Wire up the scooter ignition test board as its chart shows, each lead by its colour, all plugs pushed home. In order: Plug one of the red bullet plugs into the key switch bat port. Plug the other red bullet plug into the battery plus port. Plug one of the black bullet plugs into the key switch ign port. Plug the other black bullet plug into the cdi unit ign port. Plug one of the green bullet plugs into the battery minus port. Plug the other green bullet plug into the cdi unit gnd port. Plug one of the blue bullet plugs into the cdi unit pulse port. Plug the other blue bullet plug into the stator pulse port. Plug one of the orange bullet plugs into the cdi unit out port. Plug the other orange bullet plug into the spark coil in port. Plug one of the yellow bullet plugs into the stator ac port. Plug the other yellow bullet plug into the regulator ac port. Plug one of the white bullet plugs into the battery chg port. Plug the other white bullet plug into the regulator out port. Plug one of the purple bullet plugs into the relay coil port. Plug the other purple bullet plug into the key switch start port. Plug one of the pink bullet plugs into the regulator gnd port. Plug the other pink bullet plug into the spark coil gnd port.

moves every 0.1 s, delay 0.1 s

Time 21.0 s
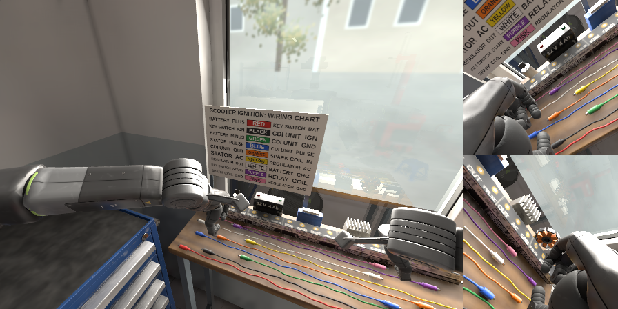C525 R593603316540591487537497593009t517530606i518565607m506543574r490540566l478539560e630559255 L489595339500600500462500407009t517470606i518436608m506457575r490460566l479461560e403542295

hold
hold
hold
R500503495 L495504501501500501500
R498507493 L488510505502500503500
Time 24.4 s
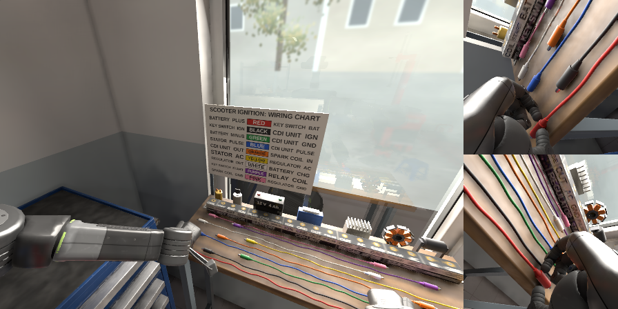C525 R587637300542590486537497593009t517530606i518565607m506543574r490540566l478539560e627561263 L458637354460590519464504407002t517466606i518440608m506457574r490460566l479461560e401561296

R500503500i500496500 Lt500501499i500501499
Ri500496500 Lt501498498i500503498m500500498r500500498l500500499
R499501500i500496501 Lt501495497i501505497m500500497r500500497l501500497
Rt500501500 Lt501494497i501506497m500500497
Rt500496500i500496501 Lt501493498i501507498m500500497r500500497l501499497
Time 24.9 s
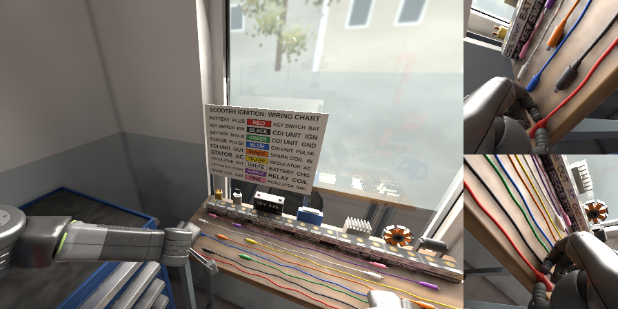C525 R587638300542590487537497593003t517534606i518561607m506543574r490540566l478539560e627562263 L458638354461590519464504407001t517466605i519442607m506457573r490460564l479461558e401562296

Ri500495501 Lm500500497r500500497l501500498
Li501507497m500500497l500500498
R499502498i500495500 Lt501493497m500500497r500500497l500500498
Ri500495500
Lm500500497r500500497l500499498
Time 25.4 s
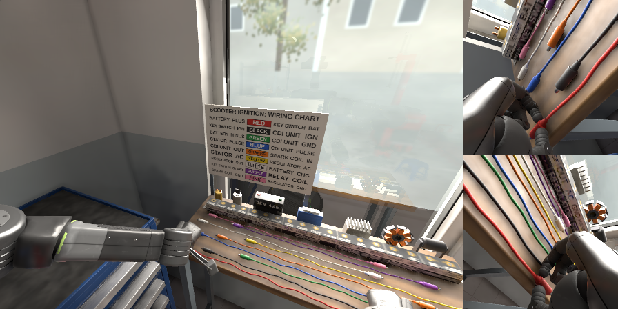C525 R587638300542590487537496593004t517531606i519556607m506543574r490540566l478539560e627562263 L459637354461590520464504407001t517465606i518443607m506456568r491460560l479460554e401561296

Rt500501500i500500501
Rt501504499i501498499m500500499r500500499l501500499 Lm500500497r499499498l500499498
R499500498t501507497i501495497m500500497r500500497l501500497 L499499498
R499497499t501508496i501493496 L500495498
R498491499i501492497m500500497r500500497l501500497 L501487498m500499499r500499499l500499499
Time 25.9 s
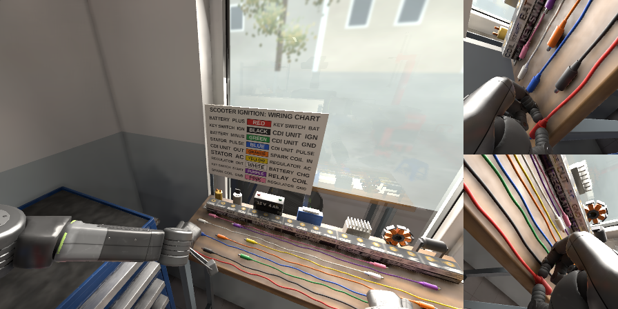C525 R587637300542590486537497593001t518533606i519556607m506543572r490540565l479539558e627562263 L458637354461590519464504407001t518465606i518443607m506456564r490459557l478459552e401561296

R497483500t500506497i501493497m500500497r500500497l501500497 L503476498t501496498i501505498
R496477501t500503498i501495498m500500497r500500497 L504469498500498500500t500498499i500503499r500498499
R495475503500501500500t500502498i501496498m500500497r500500497l500500498 L505466500499494499500m500500501r500499500l500500501
R496475504500503500500m500500497r500501497l500501498 L507467503498490497500r500499501
R496475505500506501500 L508468506498486496500t500497499i501504498l501501501
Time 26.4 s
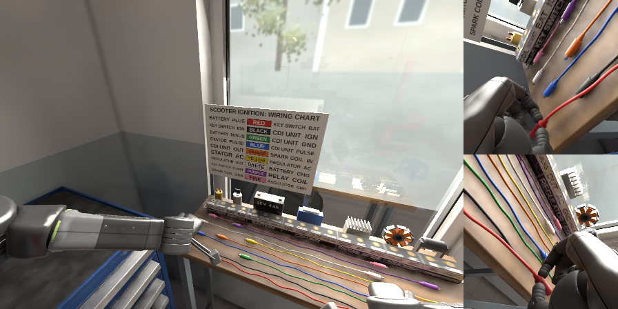C525 R585629301541590486538497592001t518534606i519556608m506543568r490540560l479539554e627558263 L461625354460590516469504405001t518466606i518443608m506456564r490458556l478458551e402554297

R496476508501509503500m500501498l500501499 L508469508498483495500
R496477511501512504500 L509469509498481495500
R496477513501514504500t500502499r499502499 L509469510498480494500
R496477513501515503500 L509471511498481493500
R495477513502514503500 L510475515499482491500
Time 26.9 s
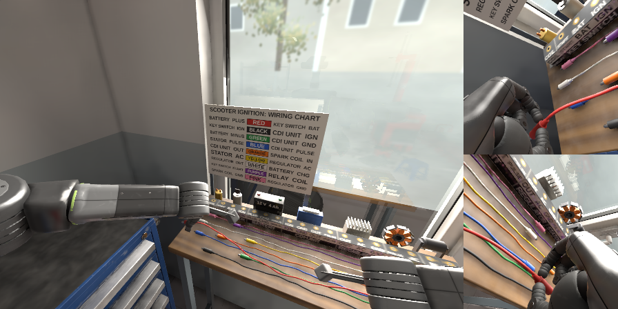C525 R584619305534592481552498585001t518534606i519556608m506544565r490541558l479541553e625555265 L465611357465594503496502400001t518466606i519443608m506456564r490457557l479459552e409549299

R495477512502514504500 L512481519501484490500
R496477512502514504500e493484508 L514486523502485487500
R496478513502514504500e493481508 L515489527503486486500
R498481516504513504500e494485506 L515491529504487485500
R499485519506512505500e497491503 L515492529505487485500t501496498m500500501r500500501
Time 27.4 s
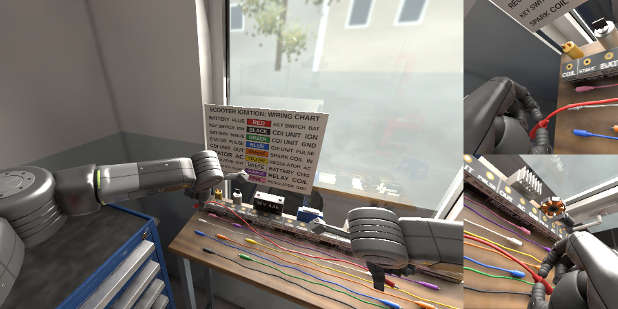C525 R582608312523595477572500570001t518534606i519556608m506544565r490542558l478541553e622548270 L472603367484599496524500403001t517466606i519443608m506456564r490457557l479459552e418548302

R502490521507511506500 L515493528506487485500t501495498i501505498r499500500
R502492523509510506500 L515492528507487485500m500500499r500500499
R503493523510510506500 L516492529508487485500m500499498l500499499
R503494524510509506500 L515492529509487486500
R503494524510509506500 L515492527509487487500t501494497i501506496
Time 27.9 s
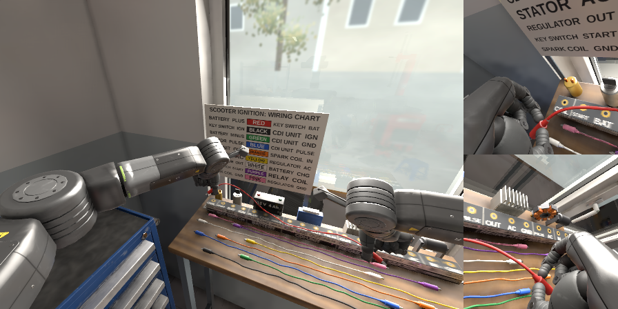C525 R582603323509599486584500554001t518534606i519556608m506544565r490542558l478541553e620546271 L482599382510599505546500411001t518466606i519443608m506455564r490457557l479459552e428552305

R503494524511509505500 L514494524509487487500t501493497i501507496
R503493523511510505500 L513498518510487486500t501492497i501508496
R503493523511510505500 L510503511512488486500r499499499
R502493524511510504500 L508507503513489487500t500494498i500505497
R502494524511510504500 L506511497513490488500t500497499i500503498
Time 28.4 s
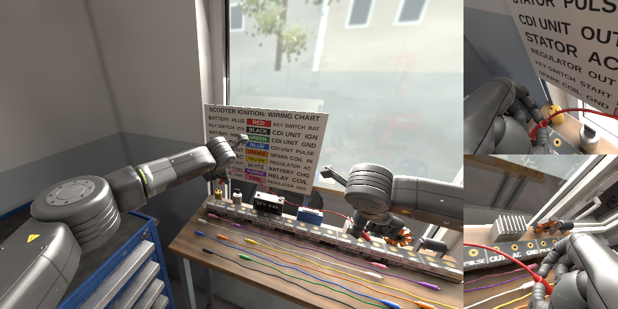C525 R584600337498600505592501538001t518534606i519556608m506544565r490542558l478541553e619547273 L490598395531591528566501424001t518465606i519444608m506455563r490457556l478458551e434556306

R502494524511510504500 L506513494513490487500t500497498m500501501r500501501
R503494523511509503500 L505514493514489488500l500501501
R503494523512509502500e494499508 L506514493514489488500m500501502
R502494523512509502500e493499509 L506513494514490489500
R497497521512509502500e492498510 L506513494515490489500
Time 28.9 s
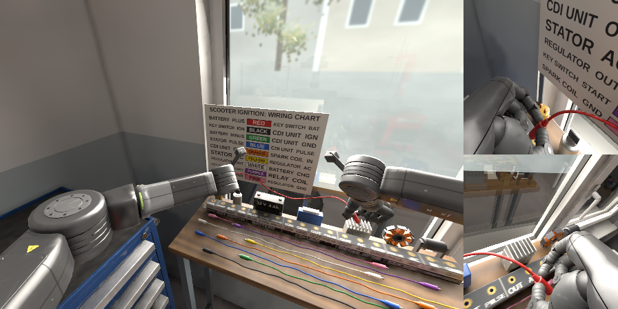C525 R585598351495597524597500522001t518534606i519556608m506544565r490542558l478541553e617547277 L494605394541574554578502438001t517466606i518443608m506456564r490458557l478459552e430565306

R491503517512509502500e491502512 L506515493515490490500e507517500
R485507513513509502500 L506513494515490491500i501504498r500500501e513509501
R479511510513508502500 L506513495515490492500e518506501
R476513508513507501500 L506514497513492493500e520506501
R474515507513507500500 L505514500510494495500e522505501
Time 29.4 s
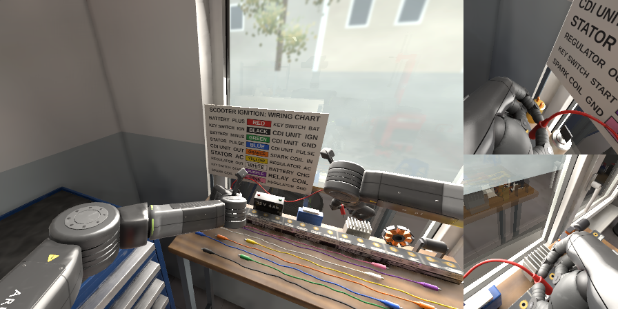C525 R581601359496590543600500509001t518534606i519556608m506544565r490542558l478541553e613548282 L497610392540553575587503451001t517466606i519443608m506456565r490458558l478459552e434569306

R474515506513508500500 L503514504506496497500e520502500
R475514506512508500500 L503513507e520500500
R479511505511506500500 L502511507e517500500
R485508504508504500500 L501508505
R491504502505503500500 L500504502
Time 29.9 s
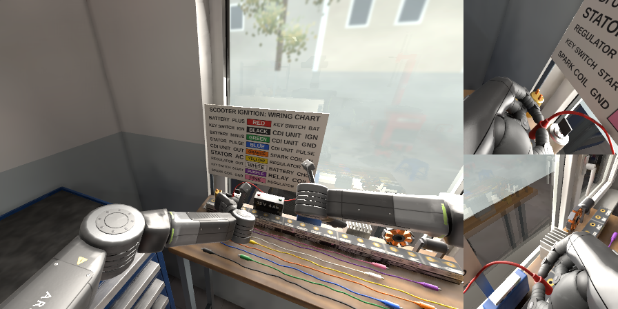C525 R569608363502579561600500496001t518534606i519556608m506544565r490542558l478541553e603553291 L499617395538543582590503457001t517466606i519443608m506456565r490458558l478459552e444570306

R495501500
hold
hold
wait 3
R500498499
hold
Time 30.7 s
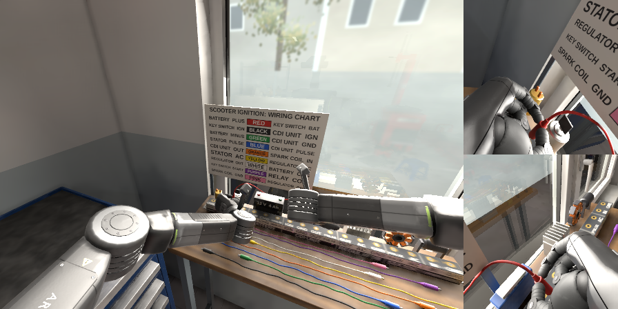C525 R567609364504577564600500494001t518534606i519556608m506544565r490542558l478541553e601554293 L500619396538543582590503457001t517466606i519443608m506456565r490458558l478459552e445571306

hold
R499499498
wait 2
L499500499
L499502499499500499500
L499503499499501498500
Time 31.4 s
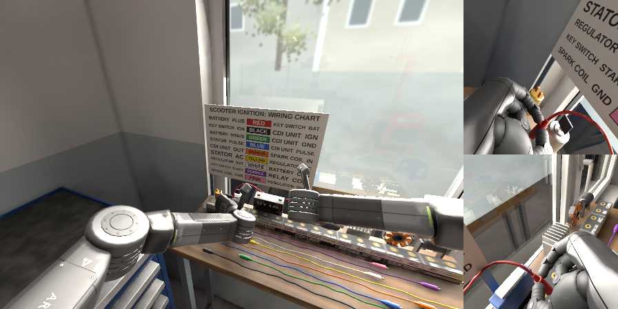C525 R567609364504577564600500494001t518534606i519556608m506544565r490542558l478541553e601554293 L500619396538543582590503457001t517466606i519443608m506456565r490458558l478459552e445571306

L499503499499501498500
L499503499
L499504499
L499503499
L499503498
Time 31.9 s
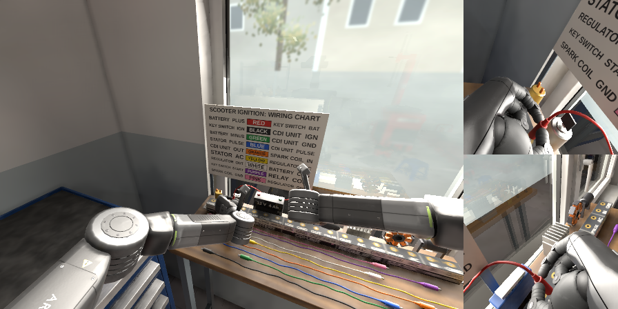C525 R567609364504577564600500494001t518534606i519556608m506544565r490542558l478541553e601554293 L500621396539544581590501456001t518466606i519443608m506456565r490458558l478459552e445572306

Li501505497l501500500
L499502498t501495499m500499499r500500499
Lt500494498i501506496r500499498l500499499
Li501507496m500499498
Lt500493497
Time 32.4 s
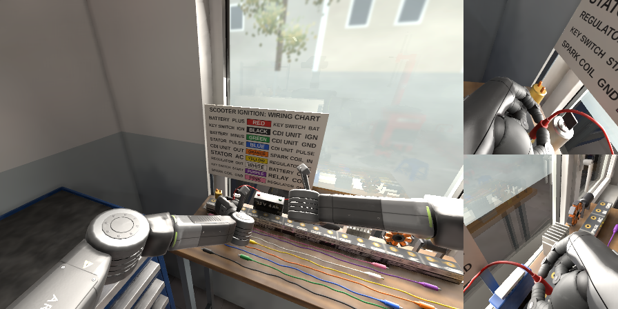C525 R567609364504577564600500494001t518534606i519556608m506544565r490542558l478541553e601554293 L500622396539544581590501456001t519466606i519444608m506455564r490458557l478459552e445573306

Li501508496
Lt500488494i502512493
L500501497t502482490i504516489m500500501
L499501496i503517488
L499502496t501481490m500501500
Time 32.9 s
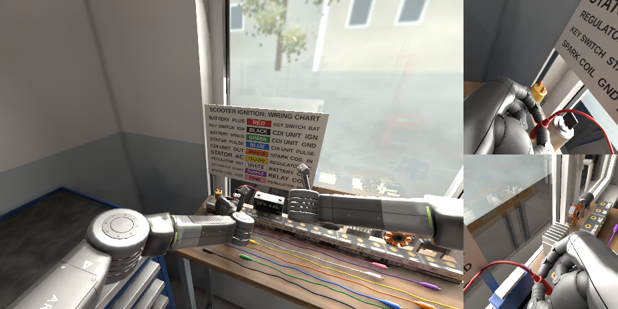C525 R567609364504577564600500494001t518534606i519556608m506544565r490542558l478541553e601554293 L500622396539544581590501456001t519465606i520444608m506455563r490457556l478458551e445573306

L500503496m500500499
L500504496t501481489i503518488
L500505496
L500507496499500500500
L501508496
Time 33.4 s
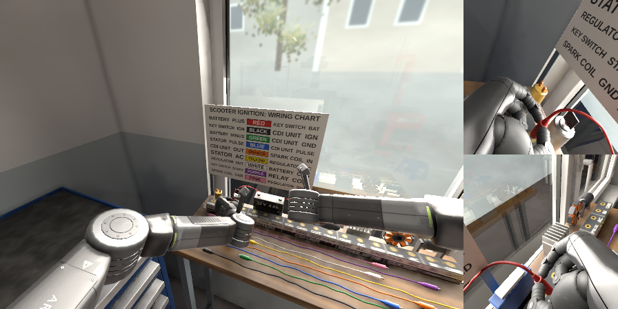C525 R567609364504577564600500494001t518534606i519556608m506544565r490542558l478541553e601554293 L499622395539543581590501456001t519465607i519443608m506455563r490457556l478458551e444573306

L501508497
L501508497
L501509496
L501510496
L502510496
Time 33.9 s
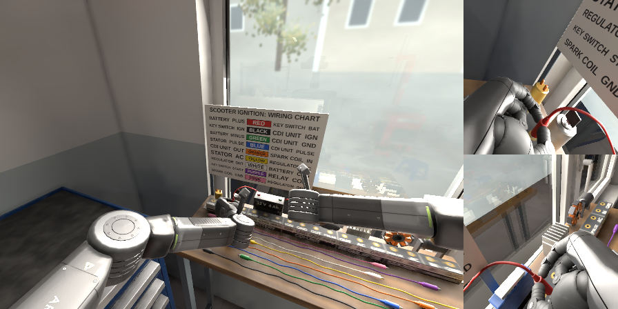C525 R567609364504577564600500494001t518534606i519556608m506544565r490542558l478541553e601555294 L500623395539543581590501457000t520464606i519443609m506455563r490457556l478458551e445574306

Le501510498
hold
Lt499483490i504519486
hold
L502506496
hold
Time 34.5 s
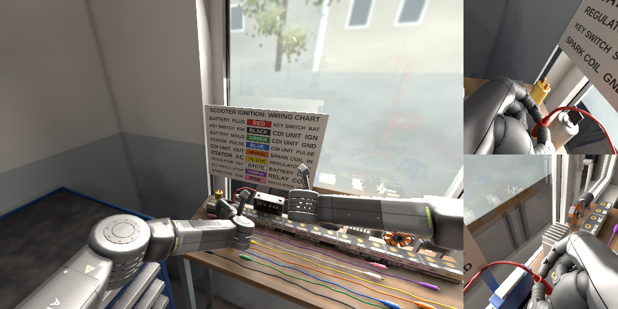C525 R567609364504577564600500494001t518534606i519556608m506544565r490542558l478541553e601555294 L500624395539543581590501457000t520464606i519443609m506455563r490457556l478458551e445576305

Lt499484491i504518487
L501506496t499492496i502510494
L501505497t500501500i500501500
L501503497i500499500
L500500498500500500500t500502500i500498500e502497501
L498495497t500503501i500498499e499491501
L496493493t500504500i499497499e497488502
L492491488t500502500e491487502
